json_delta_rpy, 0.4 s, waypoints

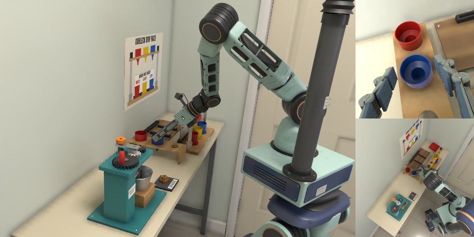R 541 176 94, 58 40 -71, 57 -82 0, 66. Camera -479 879 621, 74 -57 -34, -59 -81 7

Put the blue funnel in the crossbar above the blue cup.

{"arm": {"position": {"x": 5.1, "y": 3.6, "z": -12.0}, "rotation": {"roll": 0.0, "pitch": -0.1, "yaw": 0.0}}}
